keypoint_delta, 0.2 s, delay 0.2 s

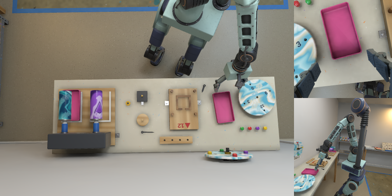R 399 1092 176, 5 94 -35, -99 0 -13, 105. Camera 2048, 0 99 11, 100 0 0

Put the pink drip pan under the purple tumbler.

R496550476500500500501500498
